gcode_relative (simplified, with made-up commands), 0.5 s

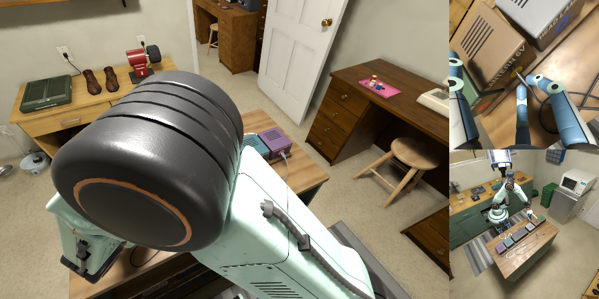R 385 317 922, 58 -12 -80, -80 -25 -54, 70, tips 0 -107 132, 13 4 148, -8 0 143. Base. Camera 43 176 1527, 60 -28 -75, -43 -90 0

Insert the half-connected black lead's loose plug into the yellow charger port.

G91 G1 X2.5 Y0.1 Z-0.2 A0.0 B0.0 C0.0 S54.8
